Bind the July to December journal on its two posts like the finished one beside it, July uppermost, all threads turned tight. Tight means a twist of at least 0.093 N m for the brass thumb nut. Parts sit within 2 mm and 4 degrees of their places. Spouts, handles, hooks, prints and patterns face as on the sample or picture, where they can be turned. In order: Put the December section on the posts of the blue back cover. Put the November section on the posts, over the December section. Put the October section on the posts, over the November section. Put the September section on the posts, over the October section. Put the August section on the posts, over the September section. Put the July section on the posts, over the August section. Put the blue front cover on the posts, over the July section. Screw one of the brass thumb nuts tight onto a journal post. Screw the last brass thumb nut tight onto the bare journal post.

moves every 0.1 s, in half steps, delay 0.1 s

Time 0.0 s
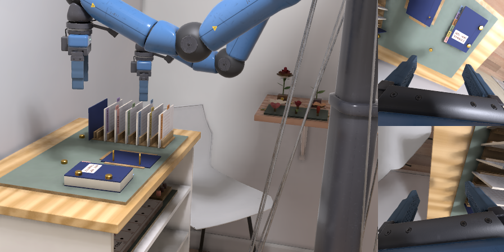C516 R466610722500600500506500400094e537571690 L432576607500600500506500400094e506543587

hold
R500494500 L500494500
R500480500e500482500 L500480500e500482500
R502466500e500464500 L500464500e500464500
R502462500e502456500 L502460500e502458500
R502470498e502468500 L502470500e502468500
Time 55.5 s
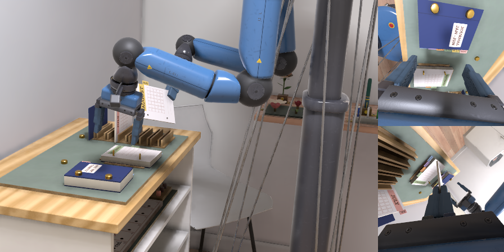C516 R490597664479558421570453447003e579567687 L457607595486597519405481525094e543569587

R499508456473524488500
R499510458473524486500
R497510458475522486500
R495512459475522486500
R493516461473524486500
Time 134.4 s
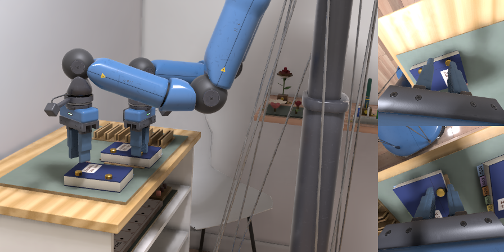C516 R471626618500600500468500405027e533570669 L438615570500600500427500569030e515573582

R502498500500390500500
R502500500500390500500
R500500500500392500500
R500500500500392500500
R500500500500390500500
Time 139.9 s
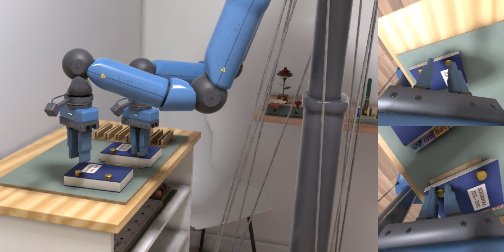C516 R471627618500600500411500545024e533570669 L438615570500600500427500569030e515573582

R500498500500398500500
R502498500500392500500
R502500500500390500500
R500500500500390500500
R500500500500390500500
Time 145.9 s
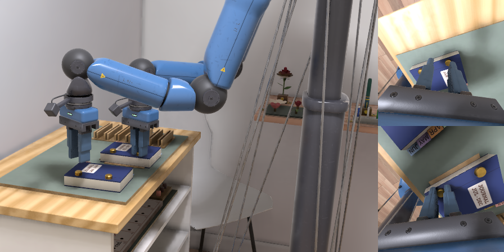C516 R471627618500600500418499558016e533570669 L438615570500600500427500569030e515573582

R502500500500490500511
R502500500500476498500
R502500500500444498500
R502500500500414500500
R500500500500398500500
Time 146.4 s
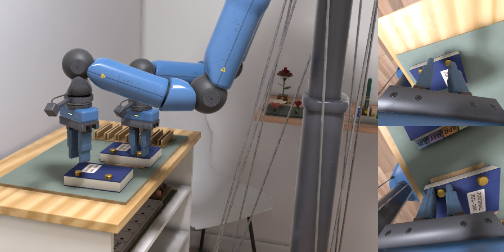C516 R471627618500600500405500530027e533570669 L438615570500600500427500569030e515573582

R498498500500392500500
R498498500500392498500
R500500500500392498500
R500500500500390500500
R500498500500390500500
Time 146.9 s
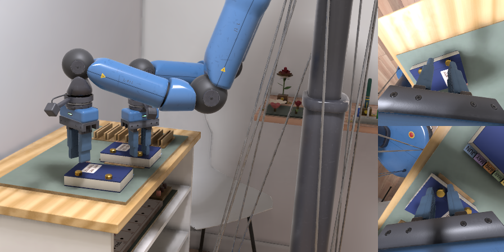C516 R471627618500600500425500434027e533570669 L438615570500600500427500569030e515573582

R502498500500390500500
R502500500500390500500
R500500500500390500500
R500500500500390500500
R500500500500390500500
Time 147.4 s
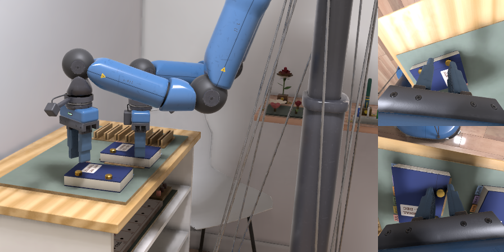C516 R471627618500600500520500402027e533570669 L438615570500600500427500569030e515573582

R500500500500390500500
R500498500500390500500
R500498500500390500500
R500500500502392500500
R500500500502392500500
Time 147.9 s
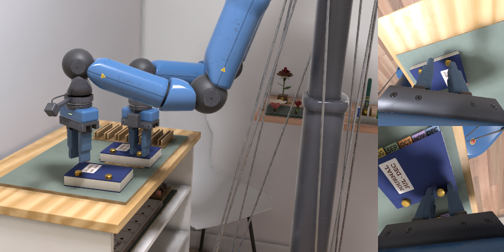C516 R471627618500600500595500468027e533570669 L438615570500600500427500569030e515573582

R500500500500390500500
R500500500500390500500
R502500500500390500500
R502498500500390500500
R500498500500390500500
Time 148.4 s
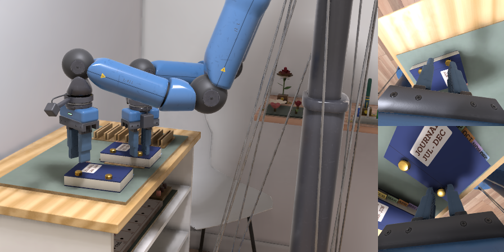C516 R471627618500600500575500566027e533570669 L438615570500600500427500569030e515573582

R500500500500392500500
R500500500500392500500
R500500502500392500500
R500500502500400500500
R500500500500418500473
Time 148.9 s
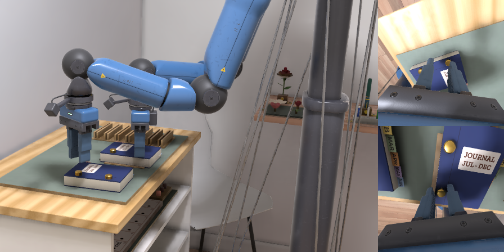C516 R471627618500600500483500598027e533570669 L438615570500600500427500569030e515573582

hold
R502498500500506500500
R502498500500552500500
R500498500500586500500
R500498500500604500500
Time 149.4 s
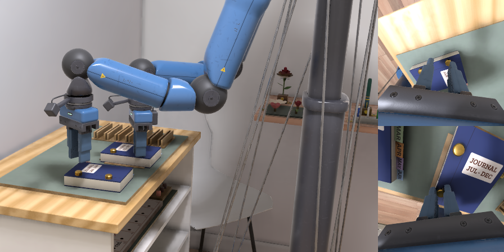C516 R471627618500600500482500598016e533570669 L438615570500600500427500569030e515573582

R500498500500608500500
R500498500500608500500
R500500500500610500500
R500500498500610500500
R500498498500610500500
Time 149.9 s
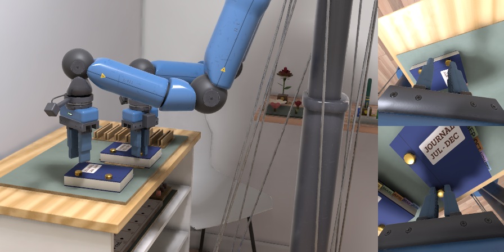C516 R471627618500600500575500566016e533570669 L438615570500600500427500569030e515573582

R500498498500610500500
R500498498500610500500
R500500500500610500500
R500500500500610500500
R500500500500610500500
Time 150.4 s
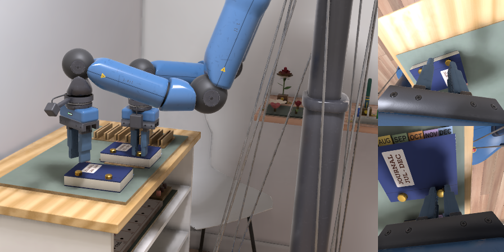C516 R471627618500600500595500468016e533570669 L438615570500600500427500569030e515573582

R500500500500608500500
R500500500500610500500
R500500500500610500500
R498500500500610500500
R498500500500610500500
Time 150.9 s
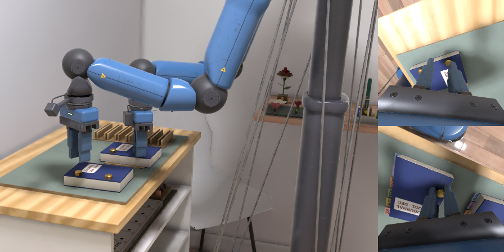C516 R472627618500600500520500402016e533570669 L438615570500600500427500569030e515573582

R498500500500610500500
R500500500500610500500
R500500500500610500500
R500500500500610500500
R500500500500608500500
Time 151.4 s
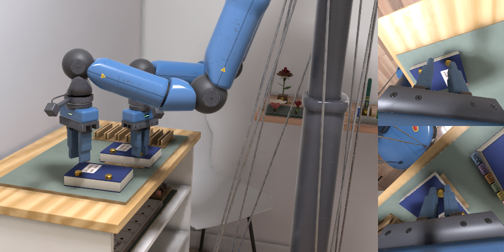C516 R471627618500600500425500434016e533570669 L438615570500600500427500569030e515573582

R500500500500610500500
R500500500500610500500
R500500500500608500500
R500500500500600500500
R500500500500584500500
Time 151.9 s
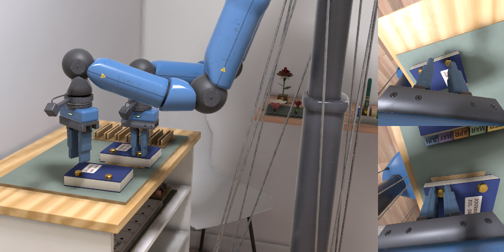C516 R471627618500600500405500530016e533570669 L438615570500600500427500569030e515573582

R502500500500550500500
hold
hold
hold
R502500500500490500511
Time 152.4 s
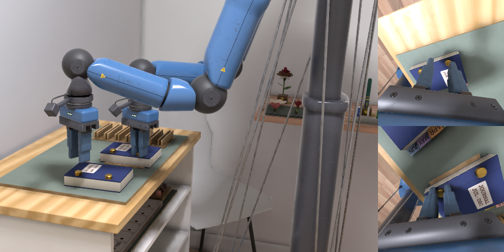C516 R471627618500600500418500558016e533570669 L438615570500600500427500569030e515573582

R502500500500476500500
R500500500500444500500
R500500500500414500500
R500498500500398500500
R500498500500392500500
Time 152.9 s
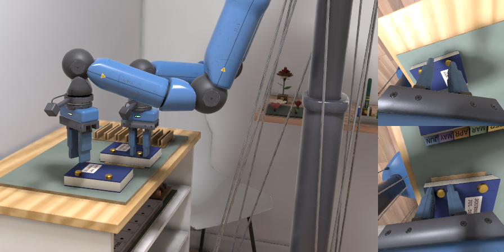C516 R471627618500600500401500511027e533570669 L438615570500600500427500569030e515573582

R500498500500390500500
R500500500500392500500
R500500500500392500500
R500500500500390500500
R500498500500390500500
